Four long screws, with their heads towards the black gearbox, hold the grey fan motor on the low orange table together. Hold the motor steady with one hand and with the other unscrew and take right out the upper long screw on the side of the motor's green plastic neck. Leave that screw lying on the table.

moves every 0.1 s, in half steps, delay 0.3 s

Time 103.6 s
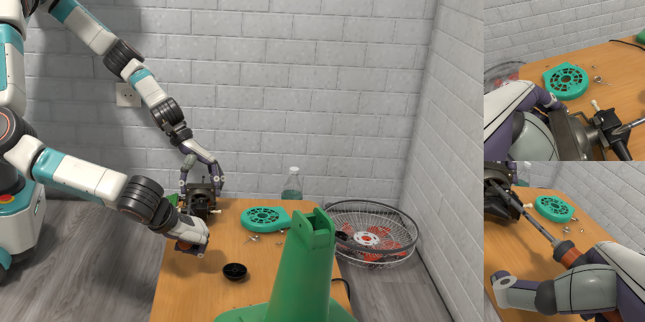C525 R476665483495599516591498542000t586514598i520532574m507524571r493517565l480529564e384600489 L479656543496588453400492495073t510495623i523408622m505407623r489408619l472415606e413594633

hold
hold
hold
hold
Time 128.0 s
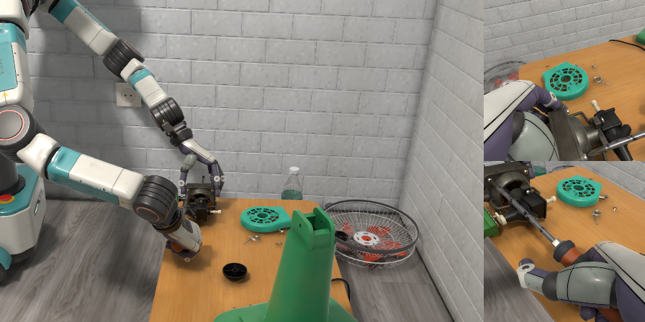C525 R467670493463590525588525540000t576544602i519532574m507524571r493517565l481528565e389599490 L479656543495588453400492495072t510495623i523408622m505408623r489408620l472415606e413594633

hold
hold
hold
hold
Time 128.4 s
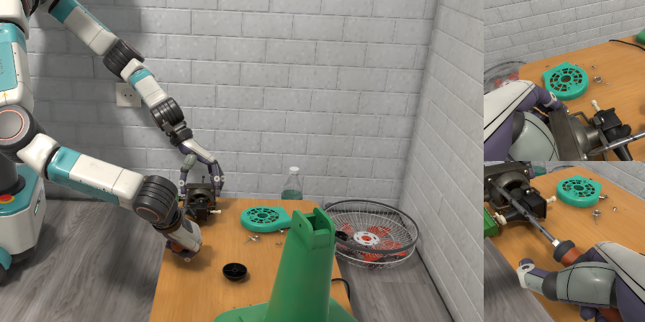C525 R467670493463590525588525540000t576544602i519532574m507524571r493517565l481528565e389599490 L479656543495588453400492495072t510495623i523408622m505408623r489408620l472415606e413594633

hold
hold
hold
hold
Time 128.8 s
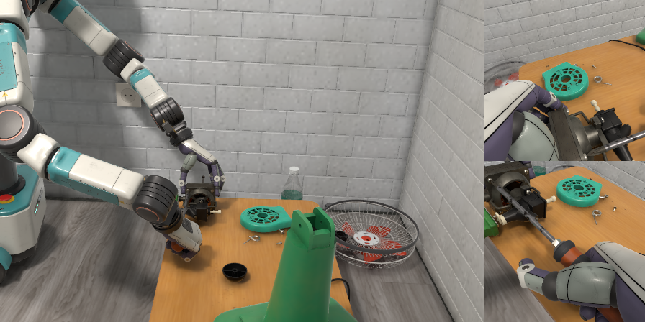C525 R467670493463590525588525540000t576544602i519532574m507524571r493517565l481528565e389599490 L479656543495588453400492495072t510495623i523408622m505408623r489408620l472415606e413594633

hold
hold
Li497534498r500506500
hold
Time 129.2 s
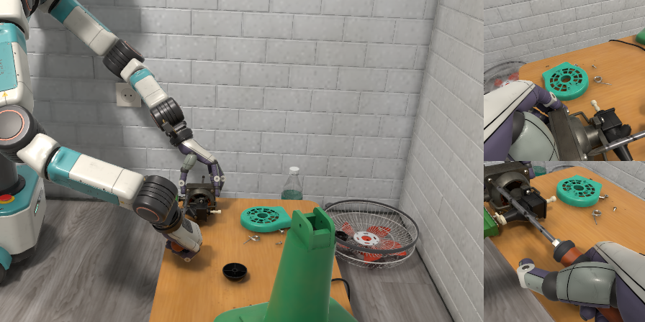C525 R467670493463590525588525540000t576544602i519532574m507524571r493517565l481528565e389599490 L479656543495588453400492495072t510495623i523408622m505408623r489408620l472415606e413594633

hold
hold
Lr499507501
hold
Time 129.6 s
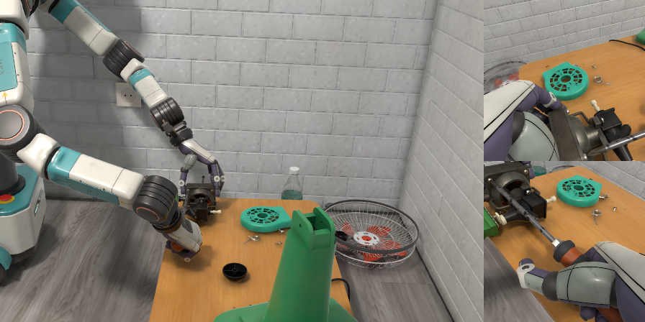C525 R467670493463590525588525540000t576544602i519532574m507524571r493517565l481528565e389599490 L479656543495588453400492495072t510495623i522408622m505408623r489408620l472415606e413594633

hold
hold
Lr499506500
hold
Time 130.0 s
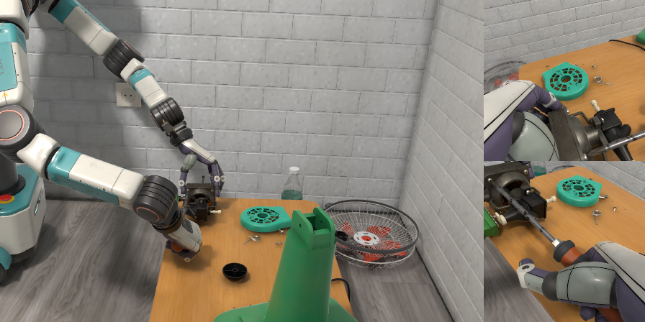C525 R467670493463590525588525540000t576544602i519532574m507524571r493517565l481528565e389599490 L479656543495588453400492495072t510495623i521408622m505408623r489408620l472415606e413594633

hold
hold
hold
hold
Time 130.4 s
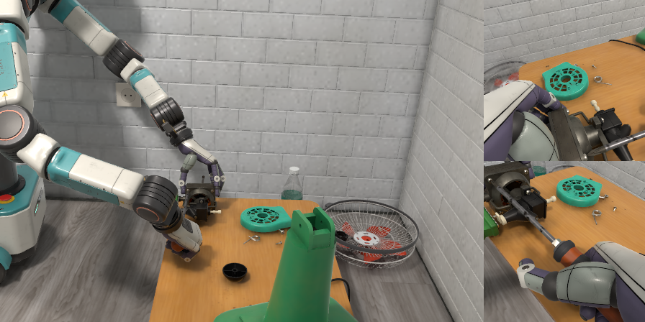C525 R467670493463590525588525540000t576544602i519532574m507524571r493517565l481528565e389599490 L479656543495588453400492495072t510495623i521408622m505408623r489408619l472415606e413594633

hold
hold
hold
hold
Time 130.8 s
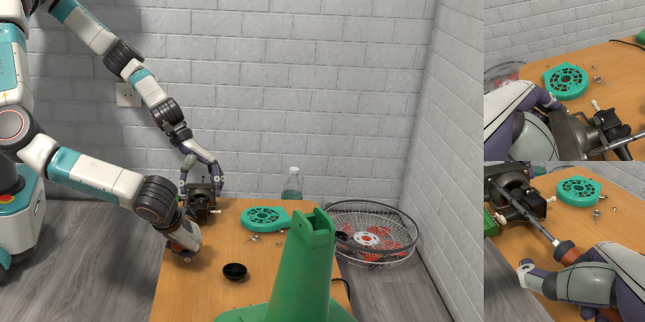C525 R467670493463590525588525540000t576544602i519532574m507524571r493517565l481528565e389599490 L479656543495588453400492495072t510495623i521408622m505408623r489408619l472415606e413594633

hold
hold
hold
hold
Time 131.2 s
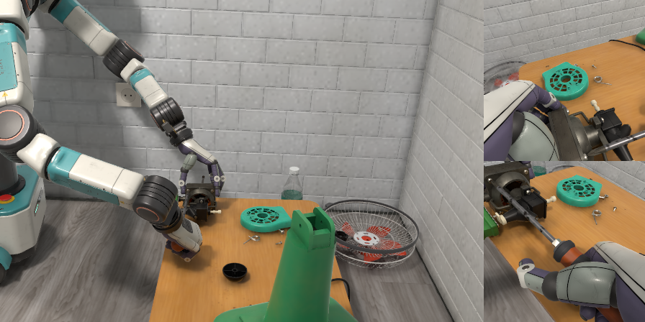C525 R467670493463590525588525540000t576544602i519532574m507524571r493517565l481528565e389599490 L479656543495588453400492495072t510495623i521408622m505408623r489408619l472415606e413594633

hold
Lt501452486i499534498m501516498r499507501
hold
hold
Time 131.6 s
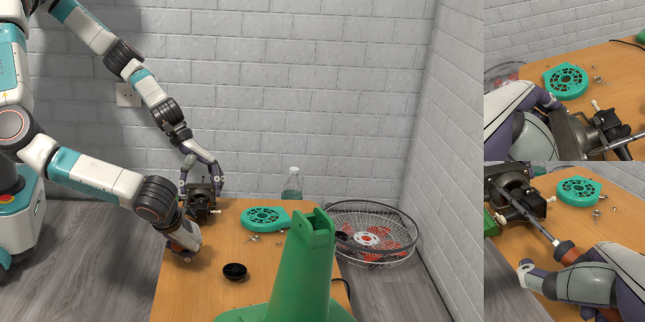C525 R467670493463590525588525540000t576544602i519532574m507524571r493517565l481528565e389599490 L479656543495588453400492495072t510495623i521408622m505408623r489408619l472415606e413594633

hold
hold
hold
hold
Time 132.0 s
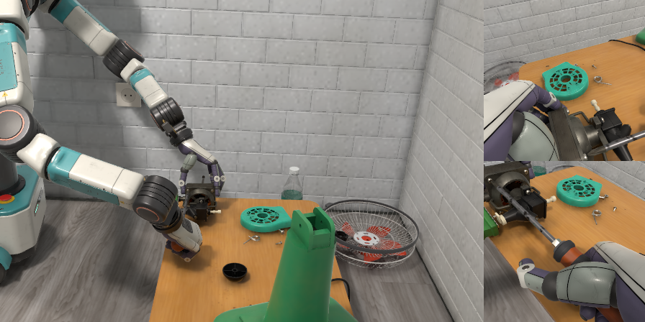C525 R467670493463590525588525540000t576544602i519532574m507524571r493517565l481528565e389599490 L479656543495588453400492495072t510495623i522408622m505408622r489408620l472415606e413594633

hold
hold
hold
R500500500500498500500
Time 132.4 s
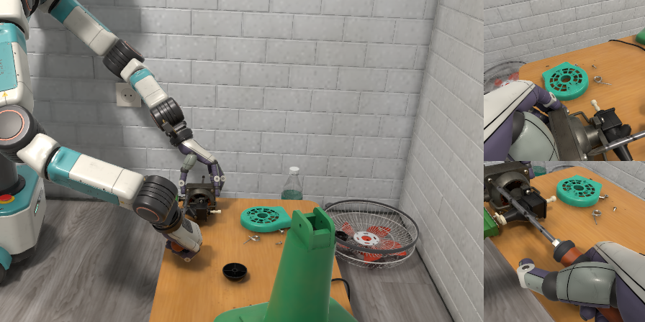C525 R467670493463590525588525540000t576544602i519532574m507524571r493517565l481528565e389599490 L479656543495588453400492495072t510495623i522408622m505408622r489408620l472415606e413594633

hold
hold
R500498502
R500498504
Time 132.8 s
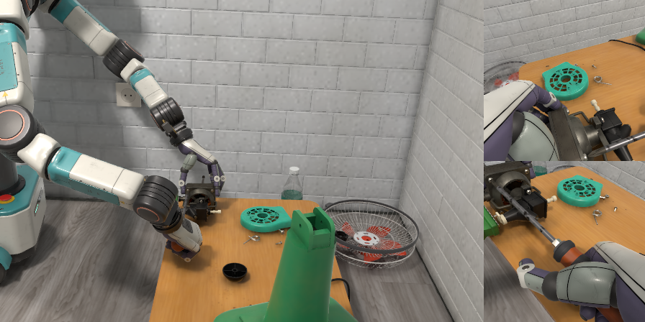C525 R467670493463590525588525541000t576544602i519532574m507524571r493517565l481528565e389599490 L479656543495588453400492495072t510495623i522408622m505408622r489408620l472415606e413594633

R500500504
R500500504
hold
hold
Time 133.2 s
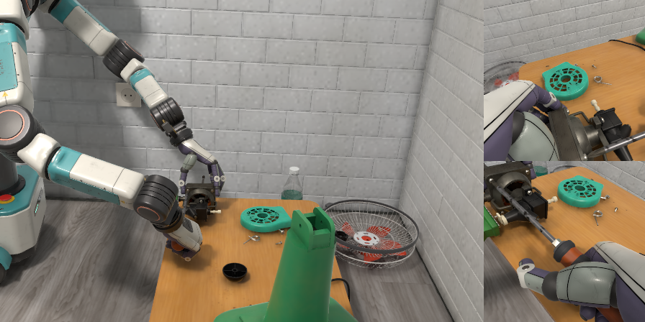C525 R467670493463590525588525541000t576544602i519532574m507524571r493517565l481528565e389599490 L479656543495588453400492495072t510495623i522408622m505408622r489408620l472415606e413594633

R500500500i500499500l501501500
R500502496
R500502496498500500500l500502499
Ri500499498 Li499533499m499516499r498506500
R500498500l501501498
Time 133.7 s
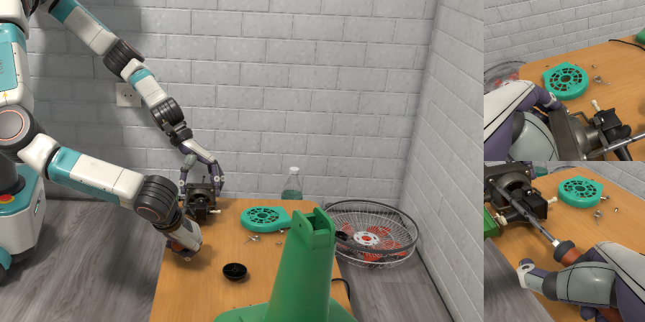C525 R467670493463590525588525541000t576544602i519532574m507524571r493517565l480528565e389599490 L479656543495588453400492495072t509495623i522408622m505408622r489408620l472415606e413594633

R500498502i500500497l502500497
R500500504 Lt502453487r499508501
R500500504
Ri500501500l502499500
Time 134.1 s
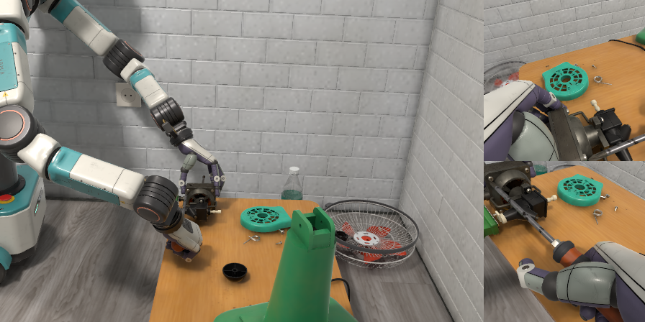C525 R467670493463590524588525540000t576544602i519531574m507524571r493517565l480529565e389599490 L479656543495588453400492495072t509495623i522408622m505407622r489407619l472415606e413594633

Rl503499500
Ri499501501
Ri499500500l503499499
Ri499500499l503500499
R502498500
R502498498
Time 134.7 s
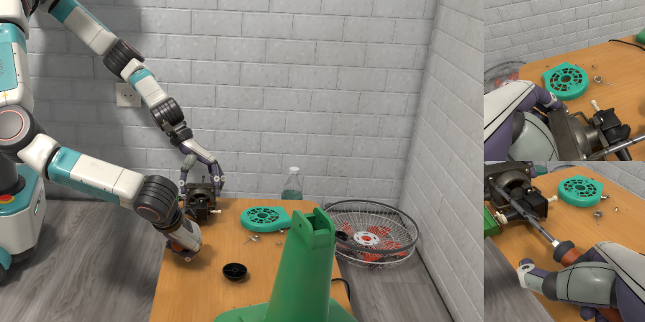C525 R467670494463590524588525541000t576544602i519532574m507524571r493517565l481528565e389600490 L479656543495588453400492495072t509495623i523408622m504407622r489408620l472415606e413594633

R502500498
hold
R502498500
R502498500
hold
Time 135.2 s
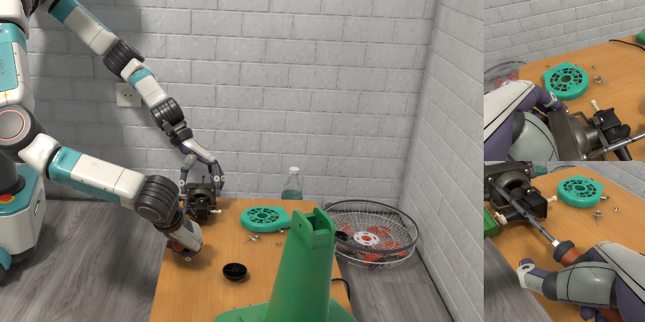C525 R467670493463590524588525541000t576544602i519532574m507524571r493517565l481528565e390599490 L479656543495588453400492495072t509495623i523408622m504407622r489408620l472415606e413594633

hold
hold
hold
hold
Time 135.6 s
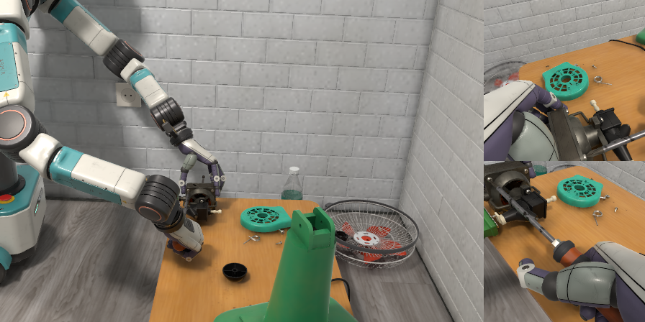C525 R467670493463590524588525540000t576544602i519532574m507524571r493517565l481528565e390599490 L479656543495588453400492495072t509495623i523408622m504407622r489408620l472415606e413594633

hold
hold
hold
hold
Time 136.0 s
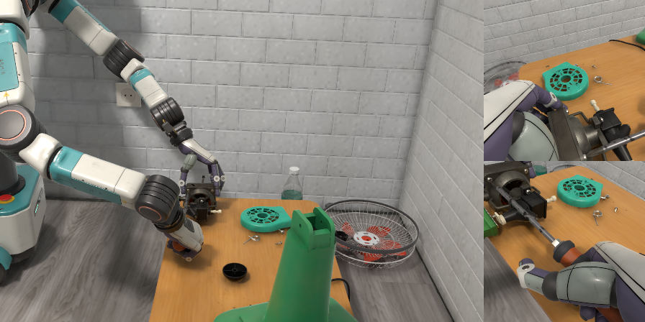C525 R467670493463590524588525540000t576544602i519532574m507524571r493517565l481528565e390599490 L479656543495588453400492495072t509495623i523408622m504407622r489408620l472415606e413594633

hold
hold
hold
hold
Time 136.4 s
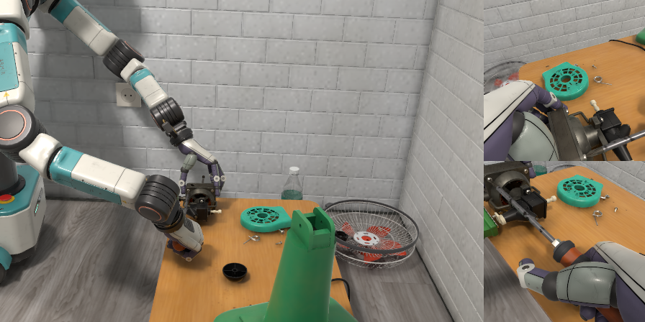C525 R467670493463590524588525540000t576544602i519532574m507524571r493517565l481528565e390599490 L479656543495588453400492495072t509495623i523408622m504407622r489408620l472415606e413594633

hold
hold
R500498500 Li497535498m502517499r500506500
hold
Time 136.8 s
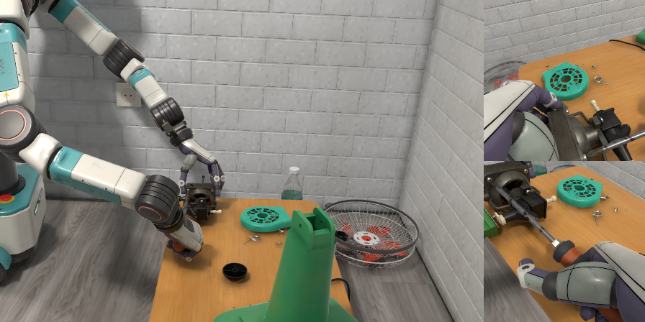C525 R467670493463590524588525540000t576544602i519532574m507524571r493517565l481528565e390599490 L479656543495588453400492495072t509495623i523408622m504407622r489408620l472415606e413594633

R500498502
R500498502
Li498534498m500516499r499508501
R500498500
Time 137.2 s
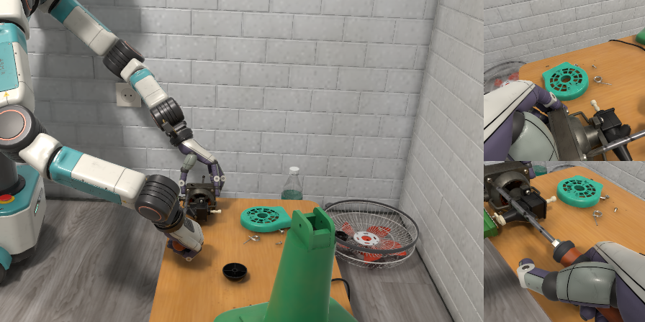C525 R467670493463590524588525540000t576544602i519532574m507524571r493517565l481528565e390599490 L479656543495588453400492495072t509495623i523408622m505408622r489408619l472415606e413594633

hold
hold
Lt503453487r499506500
hold
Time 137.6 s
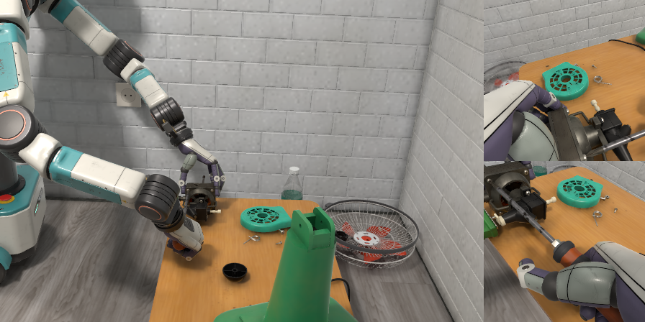C525 R467669493463590524588525541000t576544602i519532574m507524571r493517565l481528565e390599490 L479656543495588453400492495072t509495623i522408622m505408622r489408620l472415606e413594633

hold
Lr498508501
hold
hold
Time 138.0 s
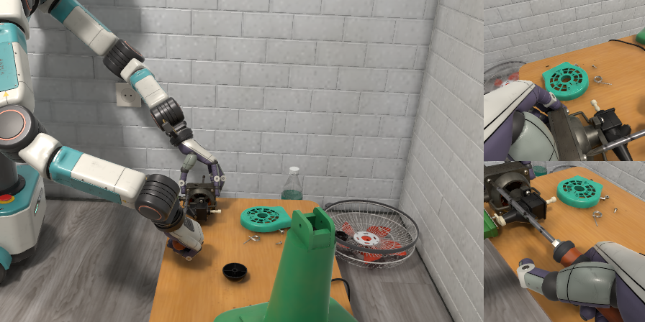C525 R467669493463590524588525540000t576544602i519532574m507524571r493517565l481528565e390599490 L479656543495588453400492495072t509495623i522408622m505408622r489408619l472415606e413594633

hold
Lr499507500
hold
hold
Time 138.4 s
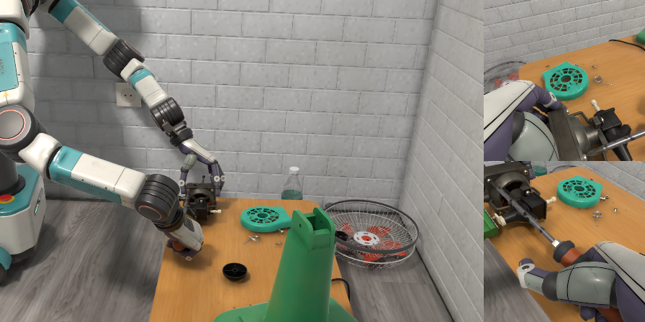C525 R467669493463590524588525540000t576544602i519532574m507524571r493517565l481528565e390599490 L479656543495588453400492495072t509495623i522408622m505408622r489408620l472415606e413594633

hold
hold
hold
hold
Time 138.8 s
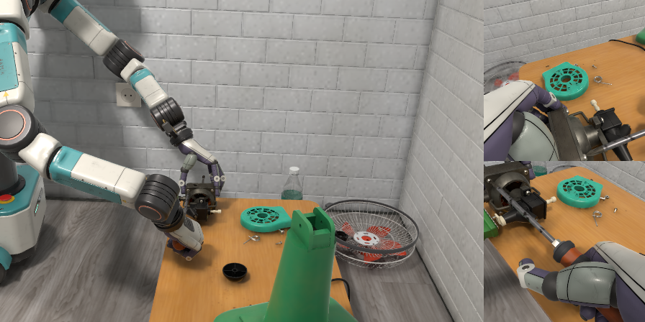C525 R467669493463590524588525540000t576544602i519532574m507524571r493517565l481528565e390599490 L479656543495588453400492495072t509495623i522408622m505408622r489408619l472415606e413594633

Lr499508501
R498498500
hold
hold
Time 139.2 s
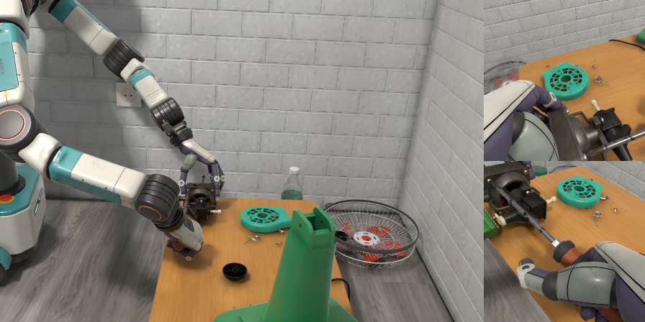C525 R467669493463590524588525540000t576544602i519532574m507524571r493517565l481528565e390599490 L479656543495588453400492495072t509495623i522408622m505408622r489408619l472415606e413594633

R498500500
hold
hold
R500498500
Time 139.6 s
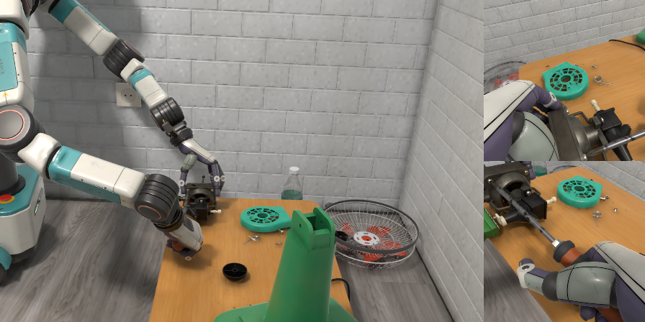C525 R467669493463590524588525540000t576544602i519532574m507524571r493517565l481528565e389599490 L479656543495588453400492495072t510495623i522408622m505408622r489408620l472415606e413594633

hold
hold
hold
hold
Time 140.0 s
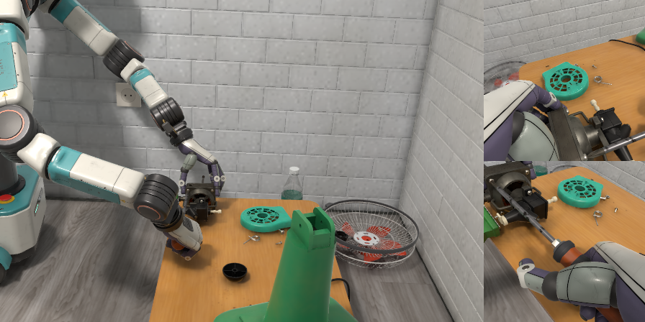C525 R467669493463590524588525540000t576544602i519532574m507524571r493517565l481528565e389599490 L479656543495588453400492495072t510495623i522408622m505408622r489408620l472415606e413594633

hold
hold
hold
hold
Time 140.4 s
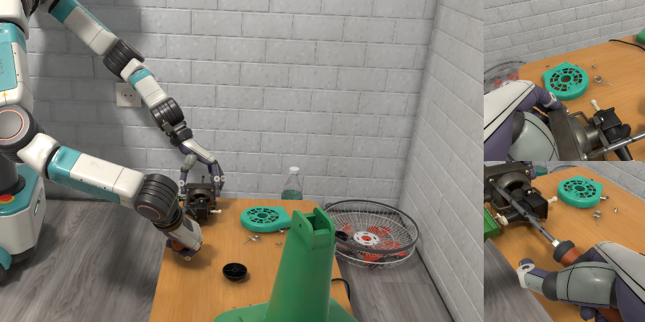C525 R467669493463590524588525540000t576544602i519532574m507524571r493517565l481528565e389599490 L479656543495588453400492495072t510495623i522408622m505408622r489408620l472415606e413594633

hold
hold
hold
hold
